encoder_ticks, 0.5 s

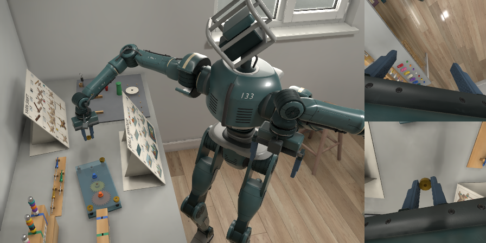R joints 96 91 -122 82 -86 65 -75, 325 -608 878, 0 0 -100, 90 -43 0, 23. L joints 139 57 -105 109 -56 107 -124, 358 260 1249, 0 0 -100, -4 100 0, 110. Torso joints 447. Base. Camera 1054 414 1932, -65 -43 -63, -57 82 2
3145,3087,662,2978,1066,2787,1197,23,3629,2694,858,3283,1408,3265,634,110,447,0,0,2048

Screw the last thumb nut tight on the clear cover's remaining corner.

3076,2858,691,2849,1144,2761,1030,0,3629,2694,858,3283,1408,3265,634,110,447,0,0,2048
